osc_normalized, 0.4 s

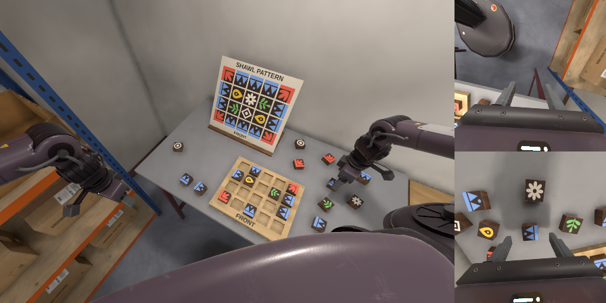R 321 -540 864, 0 0 -100, -54 84 0, 79. L 435 242 944, 0 0 -100, 59 80 0, 60. Base. Camera 125 -22 1517, 56 -17 -81, -28 -96 0

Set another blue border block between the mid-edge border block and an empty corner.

[-0.004, 0.004, -0.056, 0.002, 0.003, 0.007, -0.10, 0.000, 0.000, 0.000, 0.000, 0.000, 0.000, -0.09, 0.000, 0.000, 0.000]
